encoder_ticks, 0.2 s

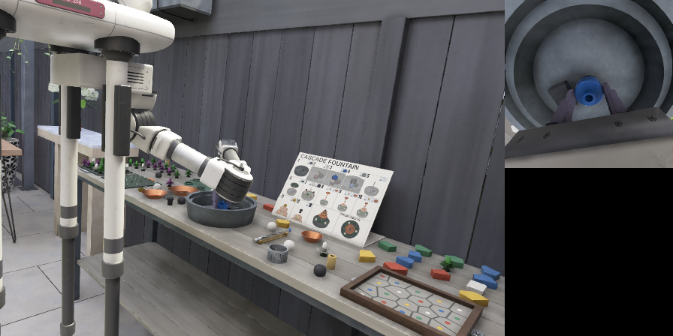R joints 68 69 -92 126 -108 100 156, 621 -17 51, 0 0 -100, -99 15 0, 50. Torso joints 690. Base. Camera -300 -1004 446, 73 67 -17, 69 -72 11
2820,2835,997,3482,818,3188,3818,50,690,0,0,2048

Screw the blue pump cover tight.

2818,2827,1002,3480,811,3194,3891,44,690,0,0,2048
